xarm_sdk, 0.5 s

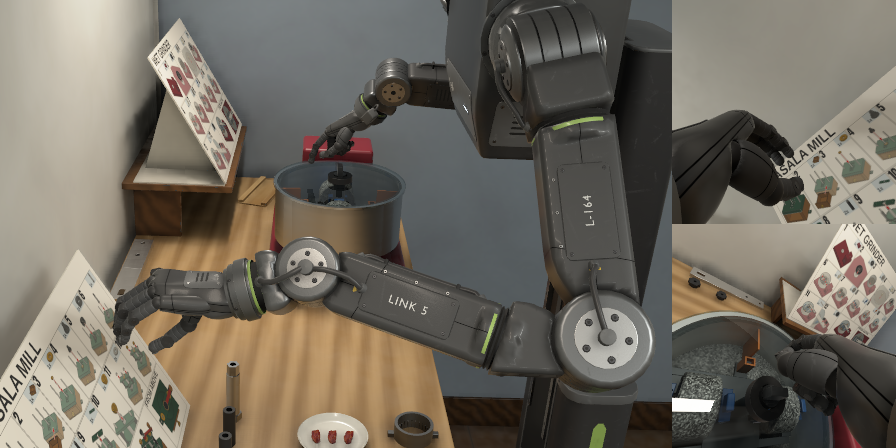R 256 -442 236, -2 -1 -100, 86 -50 -1, 0, tips 31 69 79, 24 97 99, 4 34 63, -8 31 61, -19 32 64. L 500 310 304, 58 0 -82, -82 0 -58, 22, tips 12 -22 104, 18 -57 106, 3 -57 106, -11 -58 102, -23 -59 92. Base. Camera 339 1106 795, -5 -91 -40, -100 3 5
right.set_servo_cartesian([255.7, -442.3, 235.6, -179.3, 0.9, 59.8])
right.set_gripper_position(0)
right.move_thumb(31.0, 69.0, 78.8)
right.move_index(24.3, 97.2, 99.4)
right.move_middle(4.1, 33.6, 63.1)
right.move_ring(-8.5, 30.8, 61.2)
right.move_little(-19.5, 32.4, 63.6)
left.set_servo_cartesian([500.3, 309.7, 303.8, -144.9, 0.2, -90.0])
left.set_gripper_position(237)
left.move_thumb(12.5, -21.8, 104.2)
left.move_index(18.2, -56.6, 105.6)
left.move_middle(2.8, -57.2, 105.6)
left.move_ring(-10.7, -57.6, 102.5)
left.move_little(-22.9, -59.1, 91.9)
base.move(0.0, 0.0, 0.0)

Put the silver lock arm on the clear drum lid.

right.set_servo_cartesian([266.9, -438.1, 237.9, -180.5, 0.7, 61.3])
right.move_thumb(27.3, 65.4, 79.8)
right.move_index(24.1, 93.4, 101.9)
right.move_middle(4.1, 33.3, 53.9)
right.move_ring(-8.2, 31.3, 49.8)
right.move_little(-18.3, 30.6, 46.5)
left.set_servo_cartesian([500.2, 309.8, 303.8, -144.9, 0.2, -90.0])
left.move_index(18.1, -56.3, 105.5)
left.move_middle(2.9, -56.9, 105.5)
left.move_little(-23.5, -59.2, 91.9)
base.move(-0.1, 0.1, 0.0)
